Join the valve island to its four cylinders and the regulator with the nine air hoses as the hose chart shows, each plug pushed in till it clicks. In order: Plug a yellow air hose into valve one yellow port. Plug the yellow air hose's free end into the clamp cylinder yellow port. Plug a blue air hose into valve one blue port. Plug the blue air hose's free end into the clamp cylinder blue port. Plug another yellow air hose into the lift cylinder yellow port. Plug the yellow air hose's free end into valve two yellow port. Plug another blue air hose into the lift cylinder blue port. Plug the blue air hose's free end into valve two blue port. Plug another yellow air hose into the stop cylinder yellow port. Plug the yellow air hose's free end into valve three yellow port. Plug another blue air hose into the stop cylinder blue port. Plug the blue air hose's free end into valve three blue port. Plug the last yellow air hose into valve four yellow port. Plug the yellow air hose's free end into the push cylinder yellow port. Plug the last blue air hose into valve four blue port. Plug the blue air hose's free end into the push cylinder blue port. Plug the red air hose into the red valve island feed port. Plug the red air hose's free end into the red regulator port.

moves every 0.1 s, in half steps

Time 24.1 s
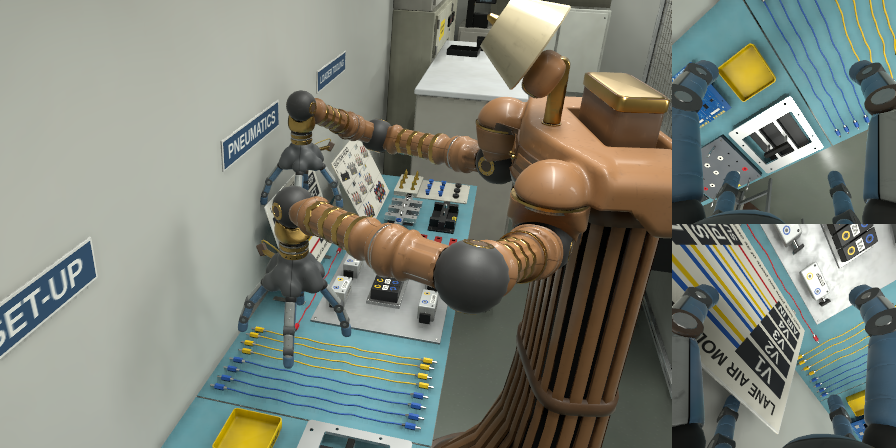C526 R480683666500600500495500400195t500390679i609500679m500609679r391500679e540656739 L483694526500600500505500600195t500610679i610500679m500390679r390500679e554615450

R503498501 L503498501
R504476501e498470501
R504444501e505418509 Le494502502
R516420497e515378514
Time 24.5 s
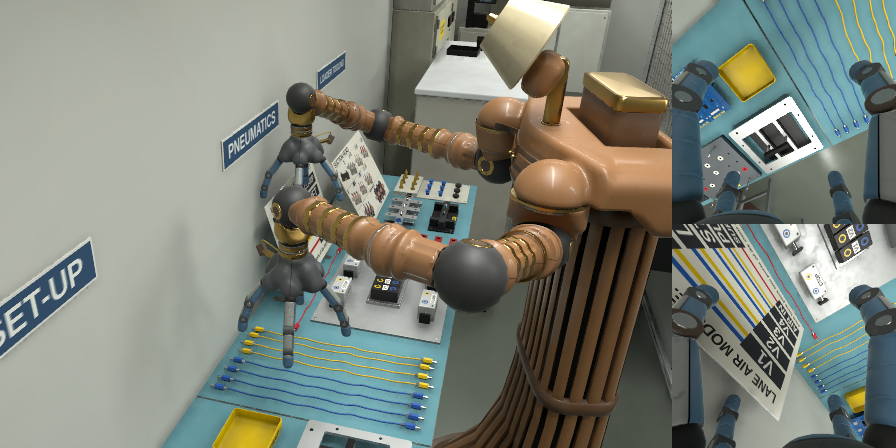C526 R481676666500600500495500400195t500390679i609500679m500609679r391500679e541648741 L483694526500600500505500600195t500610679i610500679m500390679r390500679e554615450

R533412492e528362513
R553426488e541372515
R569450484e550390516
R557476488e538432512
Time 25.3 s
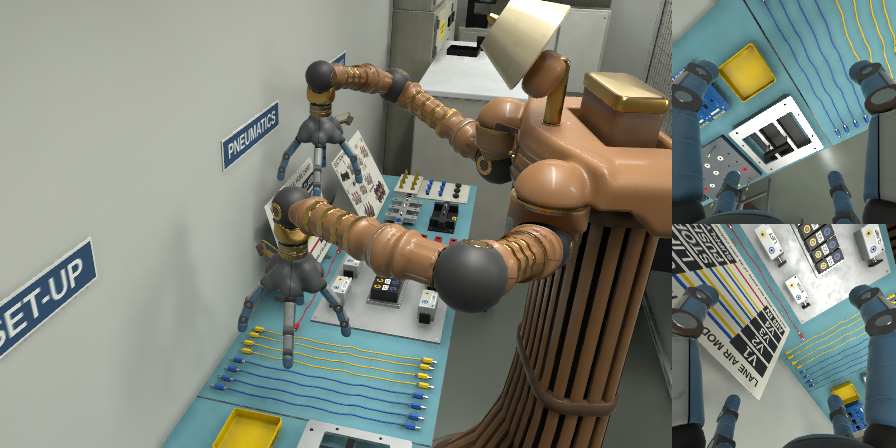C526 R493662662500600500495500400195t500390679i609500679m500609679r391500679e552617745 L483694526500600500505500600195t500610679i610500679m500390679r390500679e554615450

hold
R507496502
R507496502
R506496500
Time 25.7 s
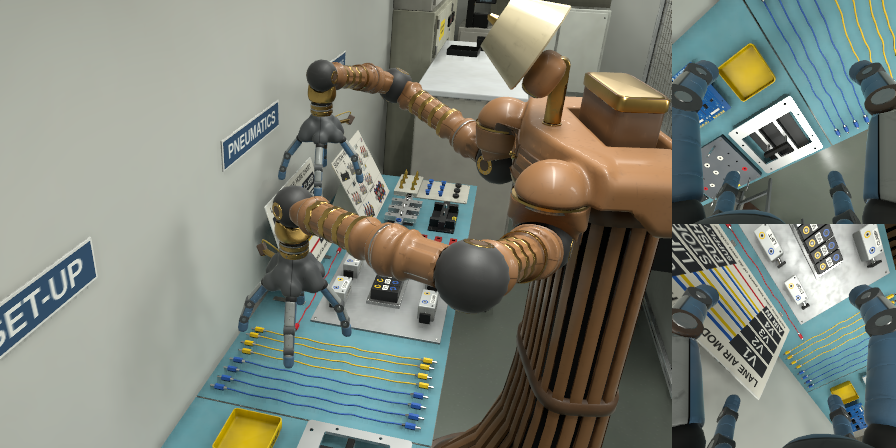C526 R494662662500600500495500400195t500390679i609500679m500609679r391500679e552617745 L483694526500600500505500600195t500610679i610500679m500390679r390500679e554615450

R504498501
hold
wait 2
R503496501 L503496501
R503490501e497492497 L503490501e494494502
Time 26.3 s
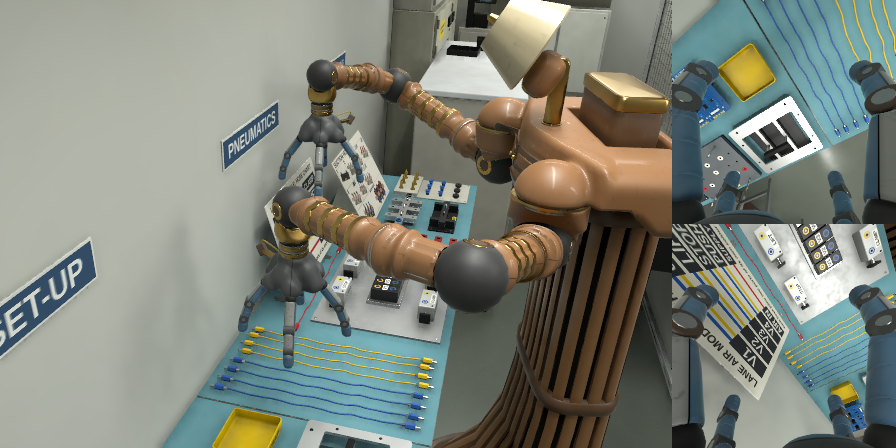C526 R494661662500600500495500400195t500390679i609500679m500609679r391500679e553617745 L483694526500600500505500600195t500610679i610500679m500390679r390500679e554615450

R502482499e497482497 L502482499e494486502
R504474499e495474498 L502474499e494478502
R504466501e495470498 L504466501e494472502
R503458501e495464498 L503458501e494464502
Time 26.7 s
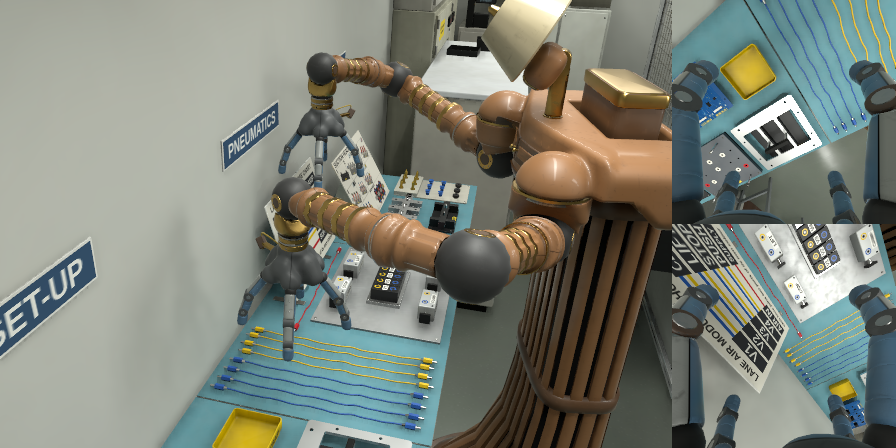C526 R494656662500600500495500400195t500390679i609500679m500609679r391500679e553611745 L483688526500600500505500600195t500610679i610500679m500390679r390500679e554609450

R503454501e495460498 L503452501e495458504
R503448501e496456495 L503446501e495456504
R503452501e497460497 L503452501e495460504
R503458501e495464498 L503460501e492464503
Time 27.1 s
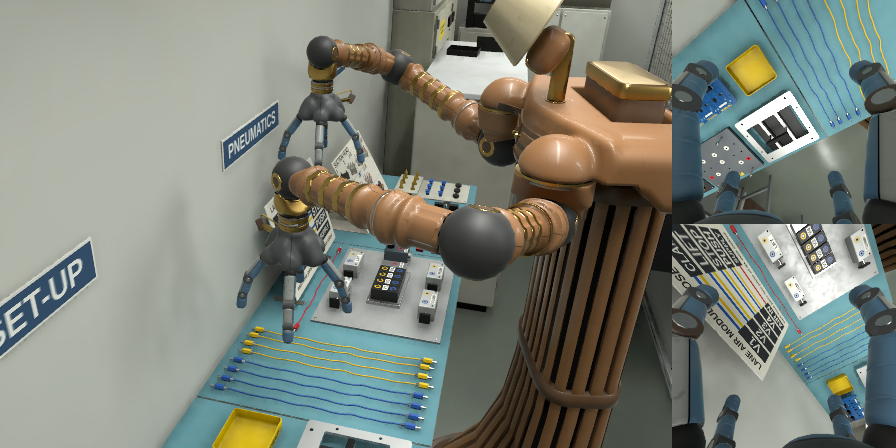C526 R494646662500600500495500400195t500390679i609500679m500609679r391500679e553601745 L483678526500600500505500600195t500610679i610500679m500390679r390500679e555599450

R503458501e495462498 L503458501e492462503
R502456499e495460498 L502456499e494460502
R504456501e495460498 L504456499e494460502
R504456501e495460498 L504456501e494460502
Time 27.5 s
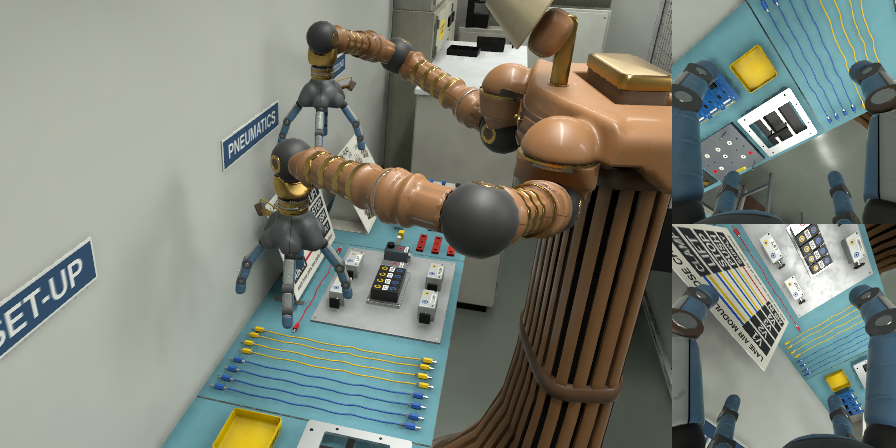C526 R494636662500600500495500400195t500390679i609500679m500609679r391500679e553592745 L483669526500600500505500600195t500610679i610500679m500390679r390500679e555590450

R503456501e495458498 L503454501e493460505
R503456501e495460498 L503454501e493460505
R503458501e495460498 L503456501e492462503
R503456501e495460498 L503456501e492460503
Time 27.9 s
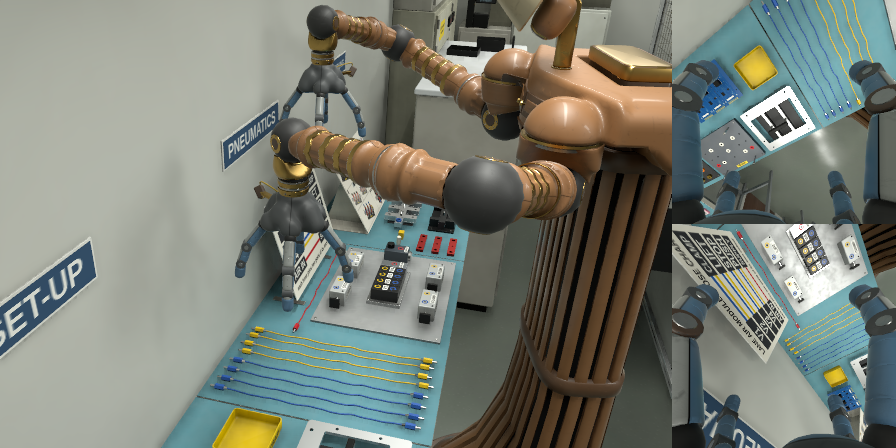C526 R494627662500600500495500400195t500390679i609500679m500609679r391500679e553583745 L483659526500600500505500600195t500610679i610500679m500390679r390500679e555581450

R503454501e495458498 L503454501e493458505
R504456499e495460498 L503456501e493460505
R504456501e495460498 L503456501e495462504
R503458501e495462498 L504458501e494462502
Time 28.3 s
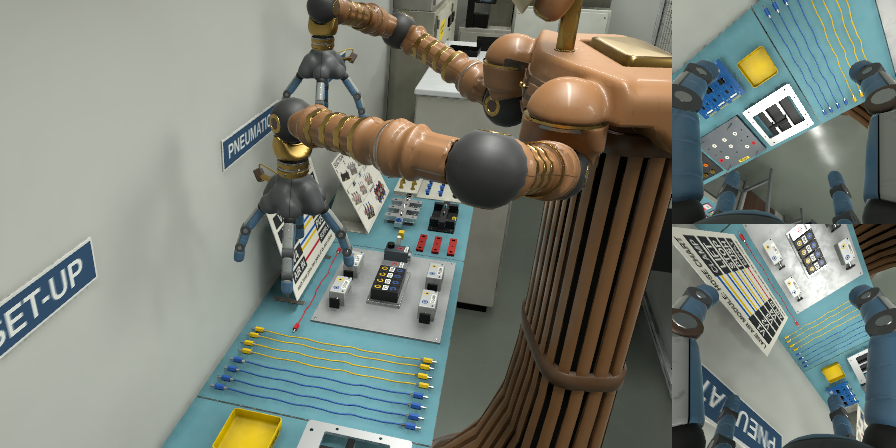C526 R494617662500600500495500400195t500390679i609500679m500609679r391500679e553573745 L483650526500600500505500600195t500610679i610500679m500390679r390500679e555571450

R503456501e495460498 L504456501e494460502
R504456501e495458498 L503454501e492460503
R504456501e495458498 L502454499e493460505
R503456501e495460498 L502456499e493460505
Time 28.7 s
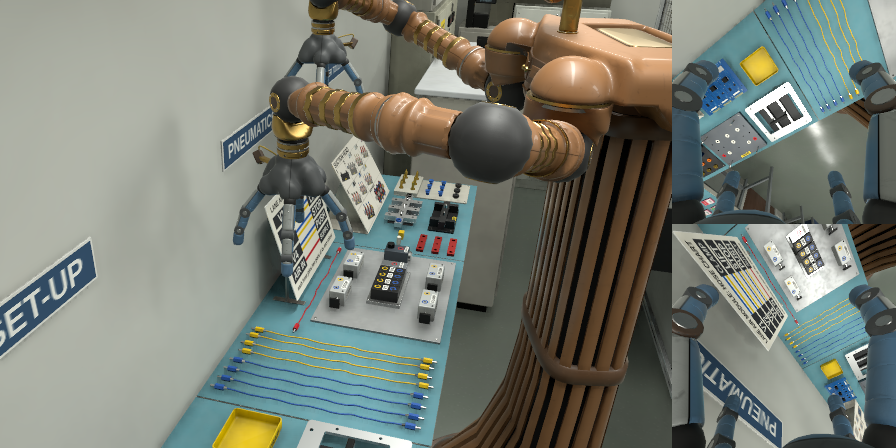C526 R494608662500600500495500400195t500390679i609500679m500609679r391500679e553564745 L483640526500600500505500600195t500610679i610500679m500390679r390500679e555562450

R503458501e494462496 L503458501e493462505
R503462501e495464498 L503462501e492466503
R503460501e495462498 L503460501e492464503
R503454501e494460496 L504454501e493460505
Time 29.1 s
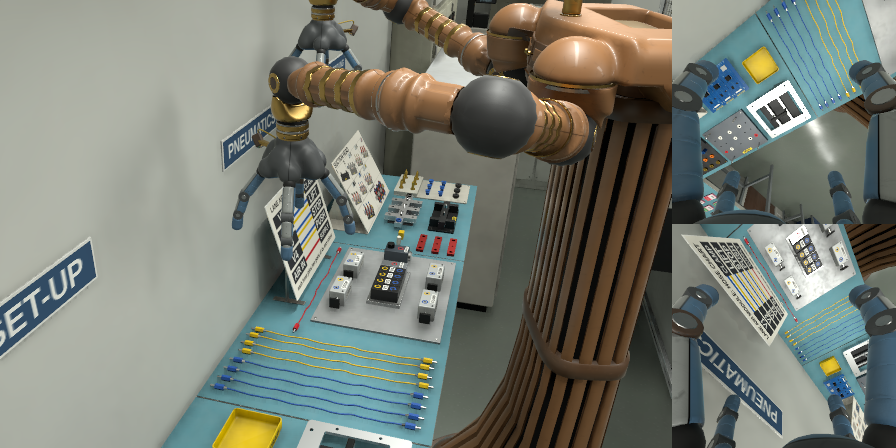C526 R494599662500600500495500400195t500390679i609500679m500609679r391500679e553555745 L483632526500600500505500600195t500610679i610500679m500390679r390500679e555553450

R504458501e494462496 L504458501e493462505
R504460501e495464498 L504460501e492464503
R504458501e495462498 L503458501e492462503
R503458501e495462498 L503458501e492462503
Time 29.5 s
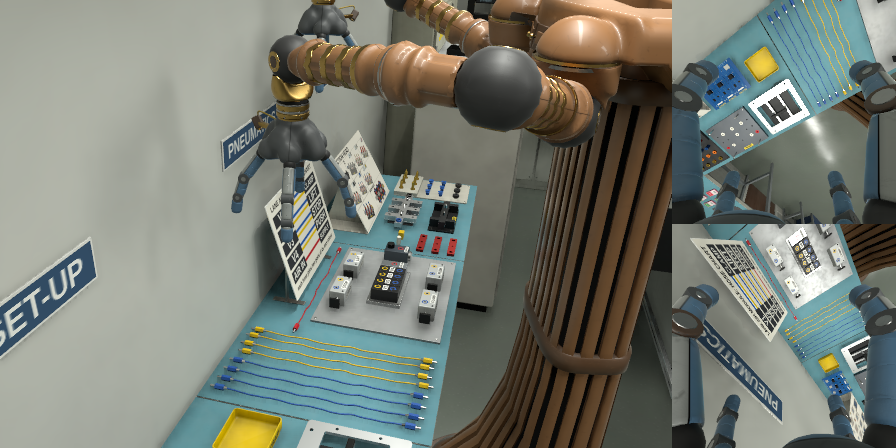C526 R494590662500600500495500400195t500390679i609500679m500609679r391500679e553546745 L483623526500600500505500600195t500610679i610500679m500390679r390500679e555544450

R503464501e495464498 L503464501e491466503
R503472501e495468498 L503470501e491470503
R504480501e495478498 L503478501e492480503
R504488501 L503488501e492492503
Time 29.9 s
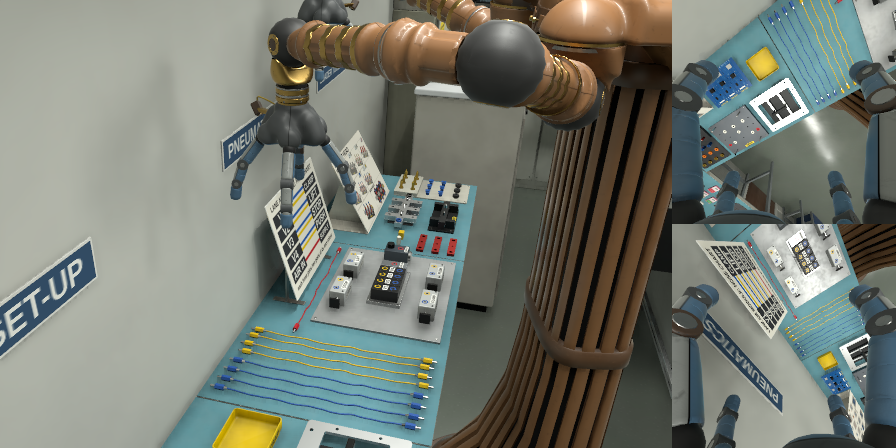C526 R494584662500600500495500400195t500390679i609500679m500609679r391500679e553539745 L483616526500600500505500600195t500610679i610500679m500390679r390500679e554537450

hold
hold
hold
B494503492
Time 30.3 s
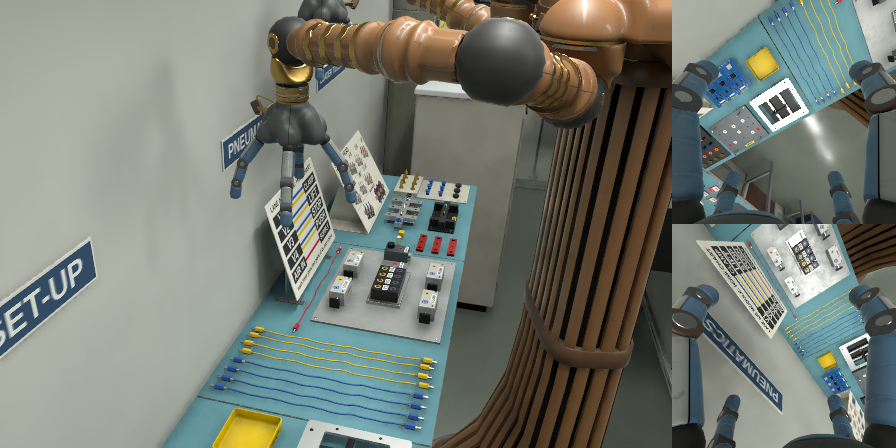C526 R494584662500600500495500400195t500390679i609500679m500609679r391500679e553538745 L483616526500600500505500600195t500610679i610500679m500390679r390500679e554537450

B483509476
B471517458
B464521447
B462522445
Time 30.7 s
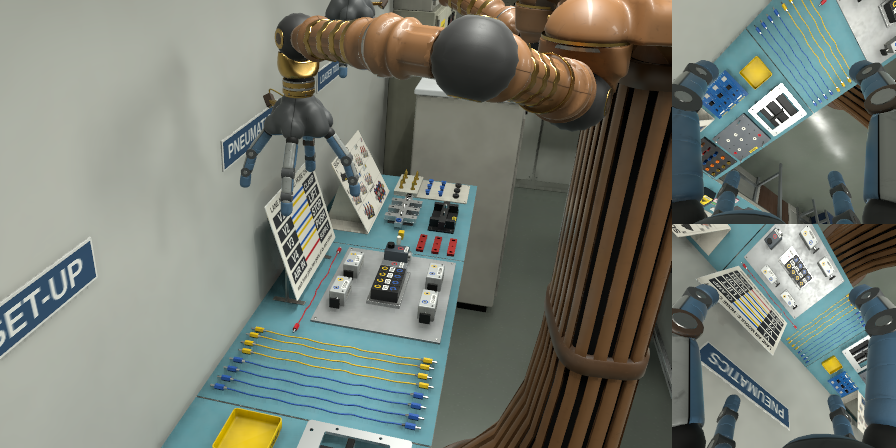C526 R517584673500600500481500402195t500390679i609500679m500609679r391500679e581538747 L487616539500600500519500598195t500610679i610500679m500390679r390500679e549536453

R509494496 B466519453
B476513467
B490506485
hold
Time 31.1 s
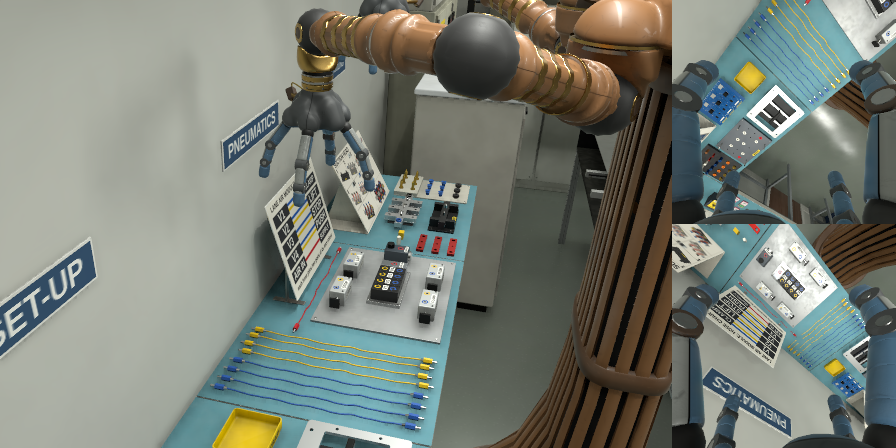C526 R533583675499600500474500403195t500390679i609500679m500609679r391500679e605539745 L493615545500600500526500596195t500610679i610500679m500390679r390500679e544537457

hold
hold
hold
hold
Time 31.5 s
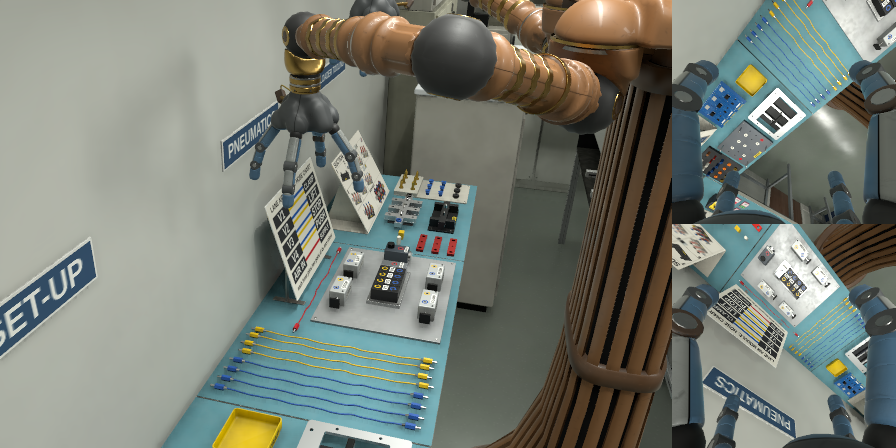C526 R529584677501600500474500404195t500390679i609500679m500609679r391500679e605538745 L489617547501600500526500596195t500610679i610500679m500390679r390500679e544537456

hold
hold
hold
hold
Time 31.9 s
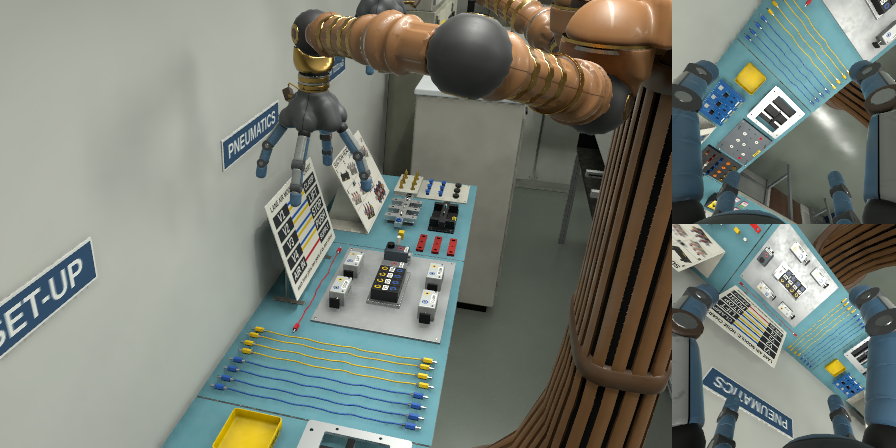C526 R531583676500600500474500403195t500390679i609500679m500609679r391500679e605538745 L491616545500600500526500596195t500610679i610500679m500390679r390500679e544537456

R495502503 L497502502
Li506500498r494500498
Li516500493r484500493
Li525500487r475500487
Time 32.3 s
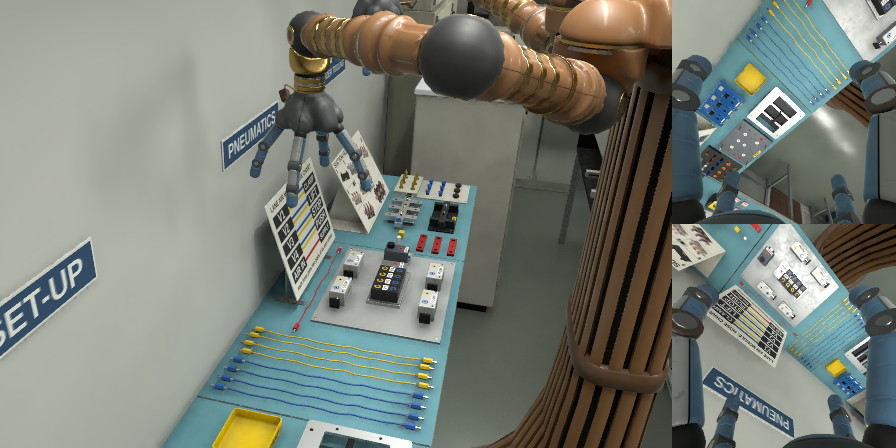C526 R530584676500600500474500404195t500390679i609500679m500609679r391500679e605538745 L490616546500600500526500596195t500610679i621500674m500390679r379500674e544537456

Li527500483r473500483
Li519500487r481500487
R500500500 Li511500491r489500491
hold
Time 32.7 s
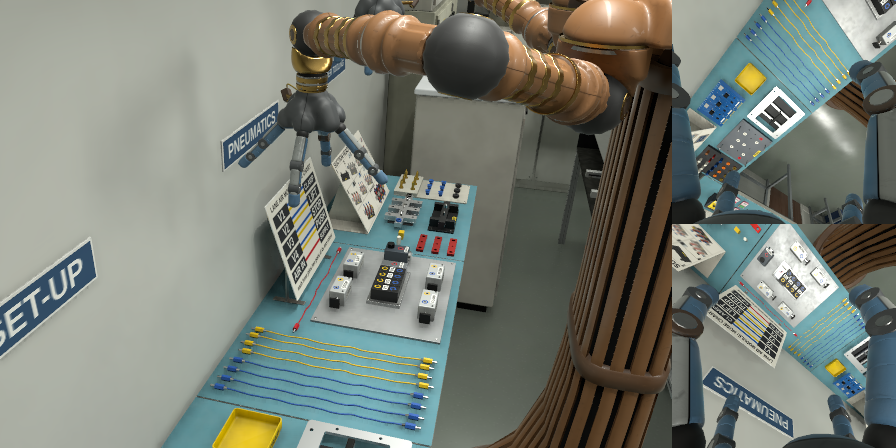C526 R531583676500600500474500404195t500390679i609500679m500609679r391500679e605538745 L491616546500600500526500596195t500610679i644500659m500390679r356500659e544537456

hold
L504496500t500497500m500503500
L507492500t500492500m500509500
Lt500488500m500512500
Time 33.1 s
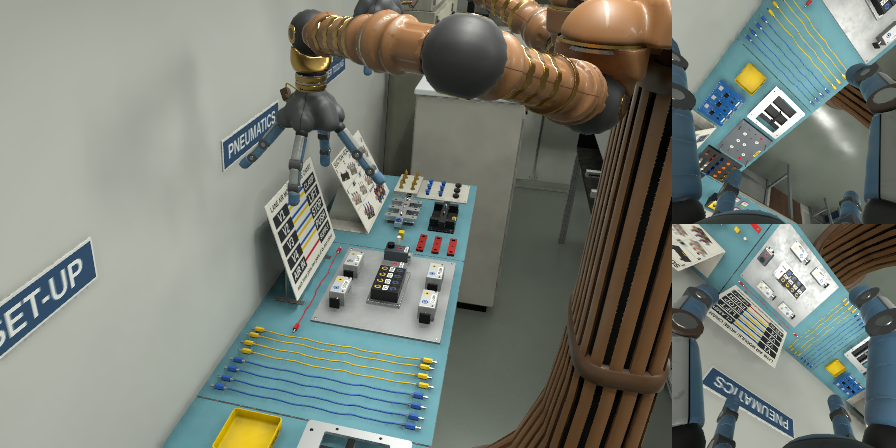C526 R531583676500600500474500404195t500390679i609500679m500609679r391500679e605538745 L491616546500600500526500596186t500603679i641500662m500397679r359500662e544536456

Lt500490500m500511500
Lt500493500m500511500
L500500500t500495500m500511500
Lt500495500m500511500
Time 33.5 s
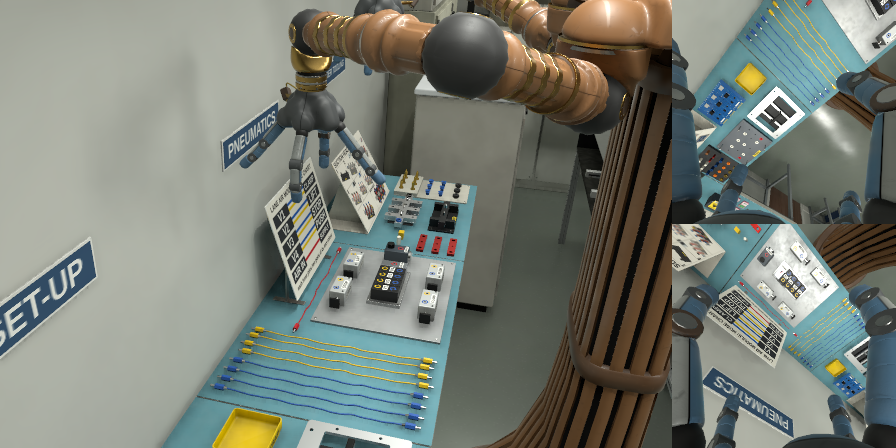C526 R531584676500600500474500404195t500390679i609500679m500609679r391500679e605538745 L491616546500600500526500596161t500593679i641500662m500412679r359500662e544536456

Lt500494500m500511500
L507496500t500492500m500511500
Lt500492500m500511500
L507496500t500492500m500512500
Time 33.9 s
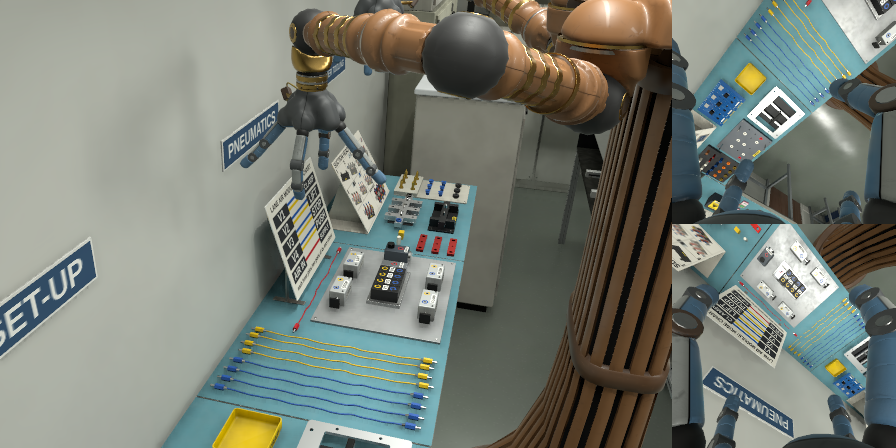C526 R531583676500600500474500404195t500390679i609500679m500609679r391500679e605538745 L491615546500600500526500596138t500583679i641500662m500425679r359500662e545536456

Lt500492500m500512500
Lt500492500m500512500
Lt500492500m500512500
Lt500492500m500512500
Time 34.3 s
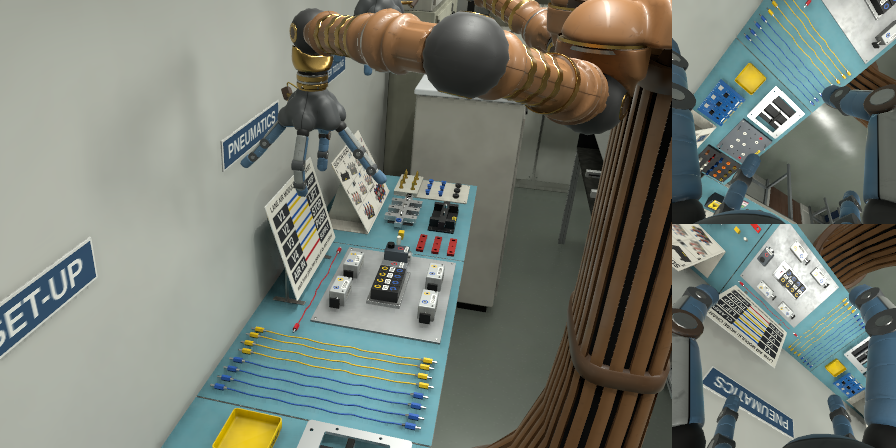C526 R530584676500600500474500404195t500390679i609500679m500609679r391500679e605538745 L491615546500600500526500596113t500573679i641500662m500440679r359500662e545536456

Lt500490500m500512500
Rt500501499i496500500m500496500r504500500 Lt500488499m500513499
Rt500502500i480500506m500480506r520500506 Lt500488499m500513494
Rt500503500i480500505m500480505r520500505 Lt500488500m500512490
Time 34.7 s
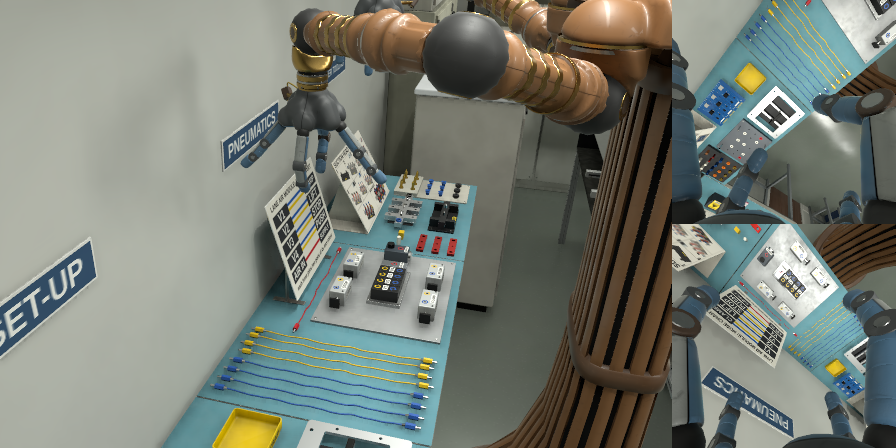C526 R531583676500600500474500404187t500392679i598500682m500598682r402500682e605538745 L491615546500600500526500596082t500558678i641500662m500457675r359500662e545536456

Rt500505500i480500504m500480504r520500504 Lt500489500m500511487
Rt500505501i479500503m500479503r521500503 Lt500489499m500512490
Rt500506501i479500502m500479502r521500502 Lt500488493m500511494
Rt500508501i480500501m500480501r520500501 Lt500489490m500510498
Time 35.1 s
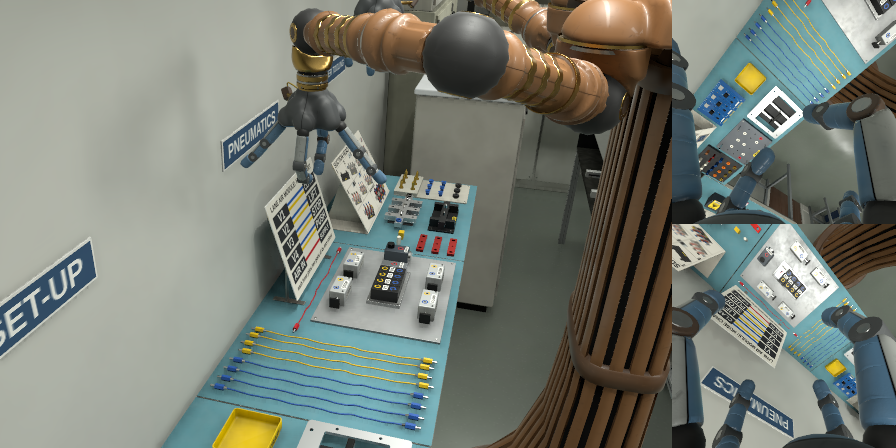C526 R531584676500600500474500404153t500399680i572500686m500572686r428500686e605538745 L491615546500600500526500596051t500542674i641500662m500471663r359500662e545536456

Rt500508500i480500499m500480499r520500499 Lt500490489m500510499
Rt500510499i480500498m500480498r520500498 Lt500488491m500512500
Rt500511499i480500497m500480497r520500497 Lt500490495m500506500
Ri480500496m500480496r520500496 Lt500493497m500505499
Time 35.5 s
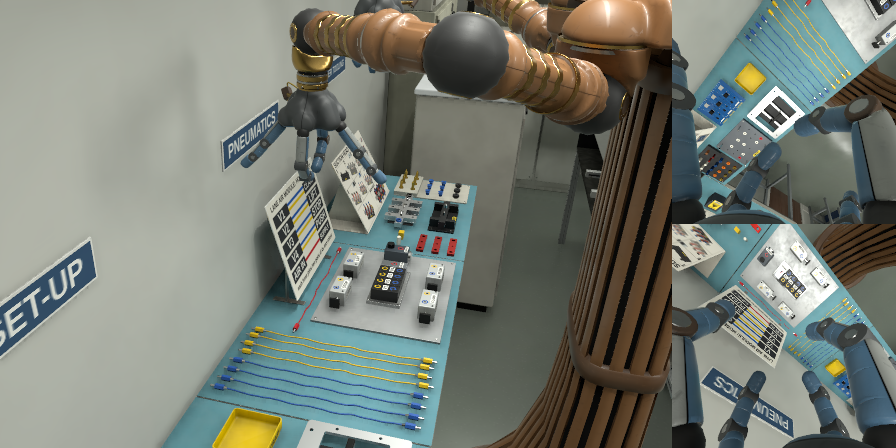C526 R531583676500600500474500404115t500413679i547500684m500547684r453500683e605538745 L491615546500600500526500596027t500528663i641500662m500482663r359500662e545536456

Ri481500495m500481495r519500495 Lt500496499
Ri486500496m500481494r514500496 Lt500496500
Rm500482493 Lt500495500
Rm500482492 Lt500495500m500501500
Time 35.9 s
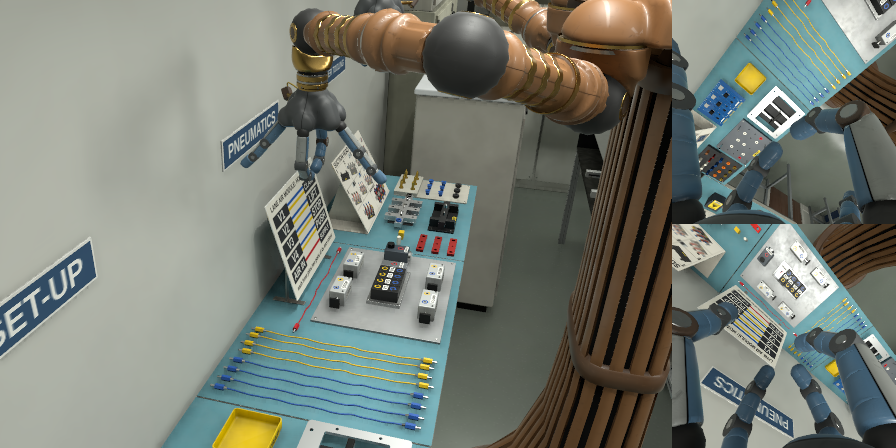C526 R531583676500600500474500404089t500415679i531500679m500524676r469500679e605538745 L491615546500600500526500596019t500523663i641500662m500484663r359500662e545536456

Rt500523500m500483491 Lt500495500
Rt500524503i499500500m500484490r501500500 Lt500495500
Rt500511506m500484489 Lt500499499m500501499
Rt500517502m500485488 Lt500497497i503500498m500507496r497500498
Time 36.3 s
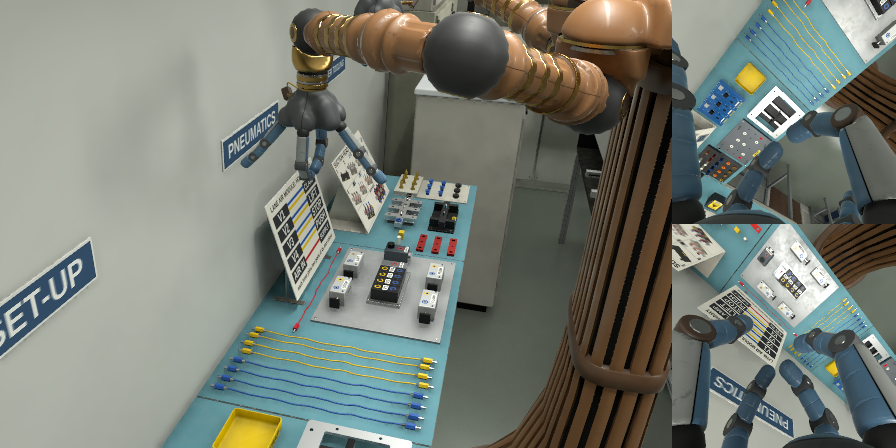C526 R531583676500600500474500404048t500435684i530500679m500503663r470500679e605538745 L491615546500600500526500596014t500518662i641500662m500485662r359500662e545536456

Rt500532493m500486488 Lt500499500i505500496m500501500r495500496
Rt500537489m500487487 Lt500496499i503500498m500504498r497500497
Rt500531488m500488486 Lt500500502i501500499m500496502
Rt500524490m500489486 Lt500500501i501500499r497500497
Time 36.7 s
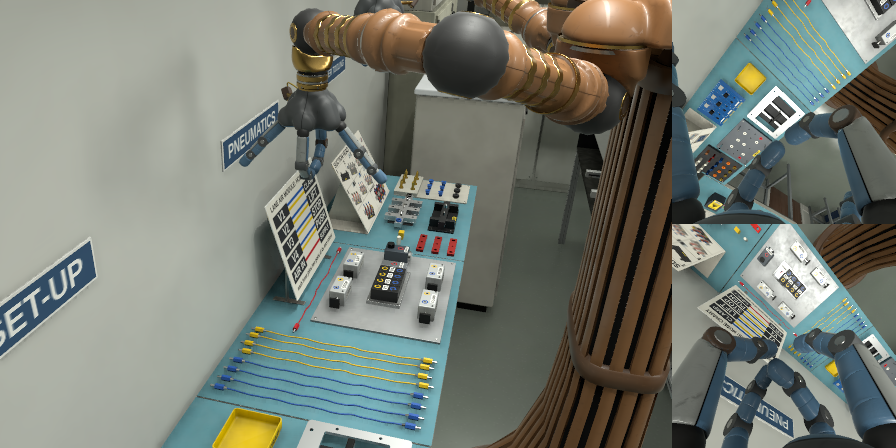C526 R531583676500600500474500404000t500479671i530500679m500487647r470500679e605538745 L491615546500600500526500596009t500516662i644500659m500486661r358500661e545536456

Rt500522490m500490485 Li502500498
Rt500520489m500491485 Lr495500496
Rt500520488m500491485 Lr496500496
Rt500521487m500491485 Lr498500498
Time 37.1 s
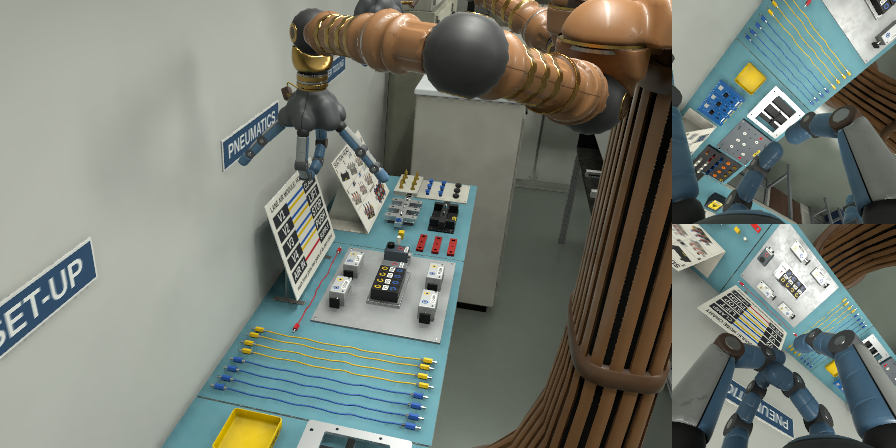C526 R531583676500600500474500404000t500489668i530500679m500487642r470500679e605538745 L491615546500600500526500596012t500516663i646500657m500484662r354500658e545536456

Rt500521486m500491485
Rt500521485m500491485 L507506503
Rt500521484m500491485 L515526512
Rt500521484m500491485 L526550524
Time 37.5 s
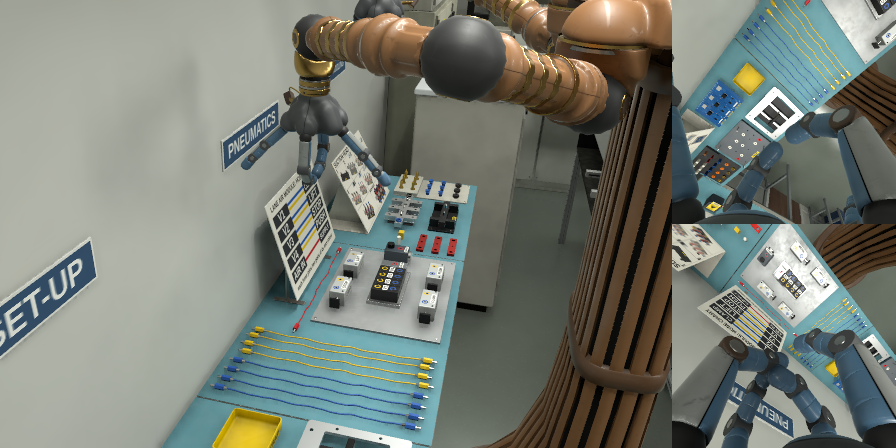C526 R531583676500600500474500404000t500495666i530500679m500491641r470500679e605538745 L493619547500600500526500597012t500516663i646500657m500484662r354500657e544537456

Rt500521484m500491485 L536568532
Rt500520484m500491486 L539580537
Rt500520483m500491487 L543586539
Rt500520483m500491489 L547588541
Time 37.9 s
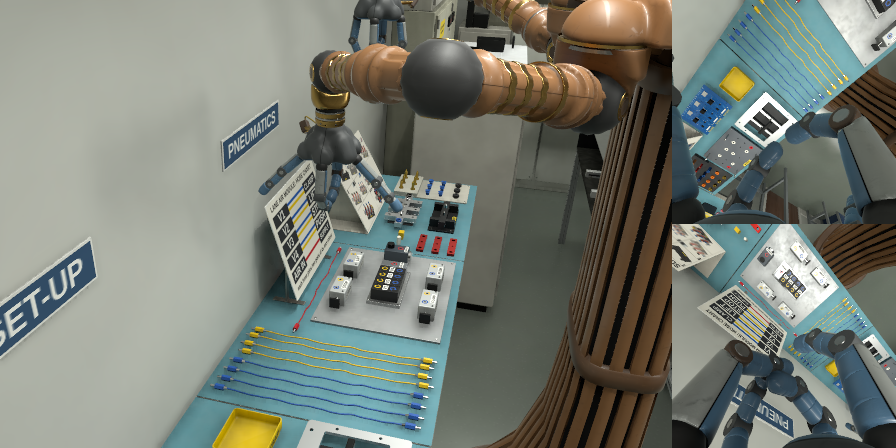C526 R530584676500600500474500404000t500503661i530500679m500492633r470500679e605538745 L501638555500600499526500597012t500516663i646500657m500484662r354500657e538545459

Rt500519483m500492493 L547588541
Rt500519483 L544588541501502502500
Rt500519483 L544588541
Rt500519482 L546588540
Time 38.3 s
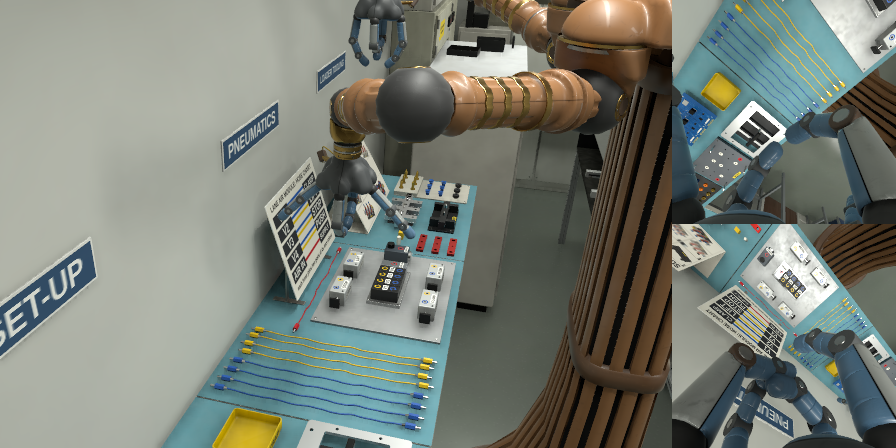C526 R531583676500600500474500404000t500507659i530500679m500491629r470500679e605538745 L511658564500600500527500596012t500516663i646500657m500484662r354500657e531555465

Rt500519481m500492497 L546588540
Rt500519479 L544588541
Rt500519478 L544588541
Rt500519477 L546590540e474576545
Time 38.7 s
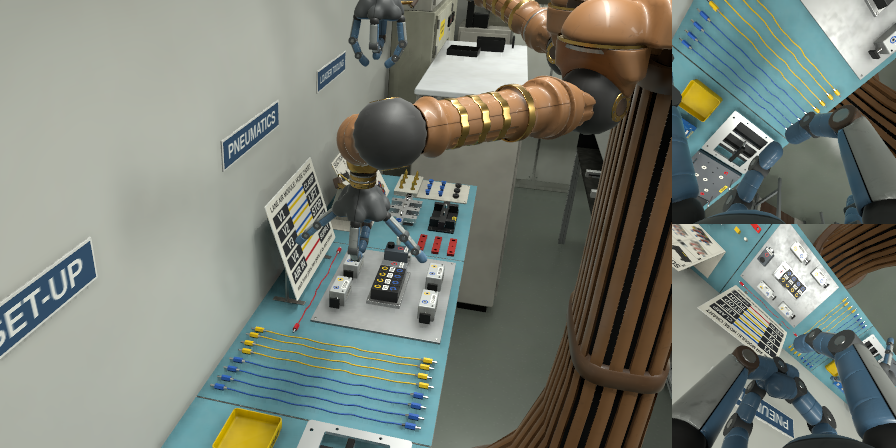C526 R531584676500600500474500404000t500512657i530500679m500490629r470500679e605538745 L520678573500600499527500596012t500516663i646500657m500484662r354500657e524569475

Rt500519472m500492497 L546590540500502500500e477582547
Rt500520473m500492496 L543588539
Rm500493496 L543588539
Rm500492495 L545592538
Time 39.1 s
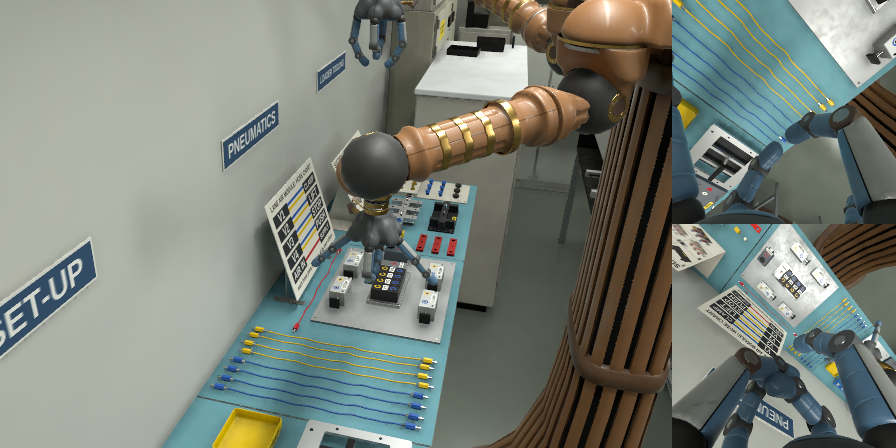C526 R531584676500600500474500404000t500512657i530500679m500489629r470500679e605538745 L529698582501600499528501596012t500516663i646500657m500484662r354500657e519586485

L538592535
L532596529
Rt500520476 L527600521
L521602515
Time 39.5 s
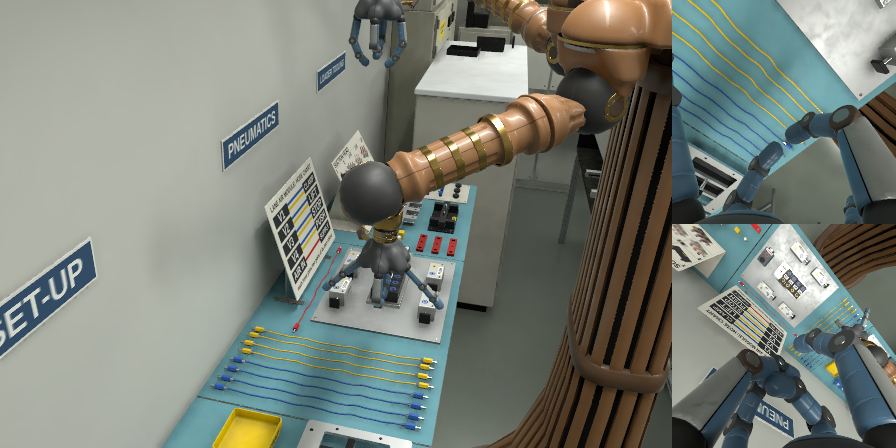C526 R531584677500600500474500404000t500513657i530500679m500489629r470500679e605538745 L535720588501600499528501596012t500516663i646500657m500484662r354500657e519602496

L514604508e519572523
L508602502e522568520
Rt500520474 L504596500e521560518
Rt500520473m500492496 L502586499
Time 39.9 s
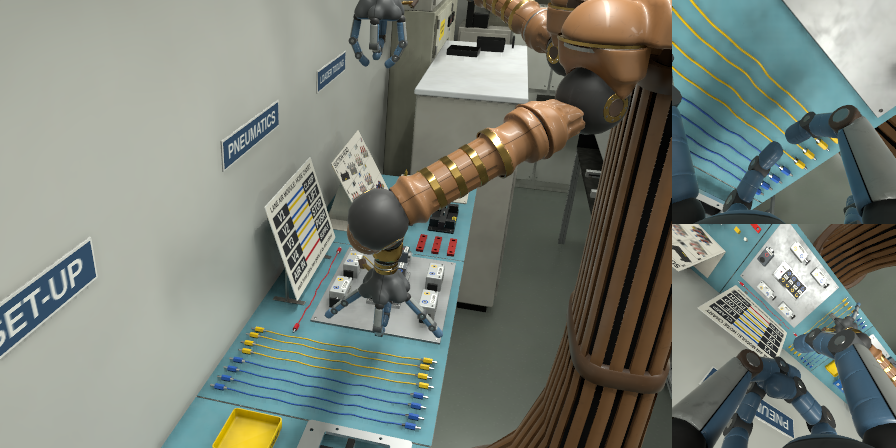C526 R531584677500600500474500404000t500514657i530500679m500490627r470500679e605538745 L537742589501600499528501596012t500516663i646500657m500484662r354500657e523617501

Rt500520471 L501570497
Rt500520473 L501548497
Rt500519476 L501524497
hold
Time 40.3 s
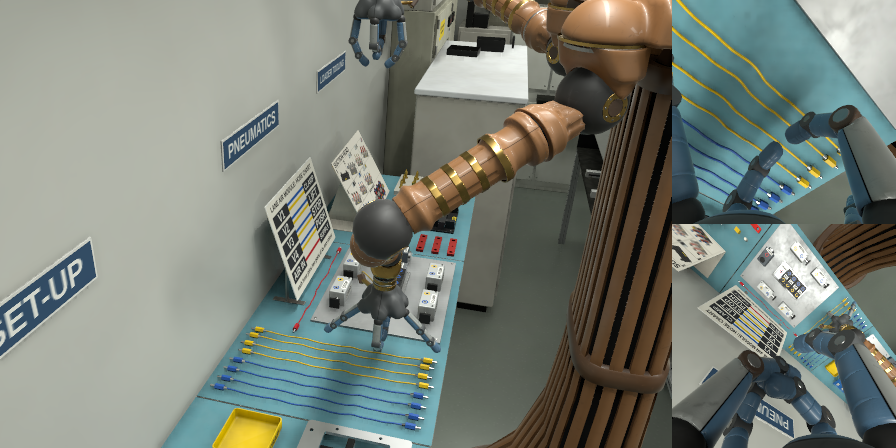C526 R531584677500600500474500404000t500514657i530500679m500489627r470500679e605538745 L536751589500600499528501596012t500516663i646500657m500484662r354500657e526623503

hold
hold
Rt500519474
Rt500519473
Rt500519472
hold
Rt500519476
Rm500492497
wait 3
R502500496
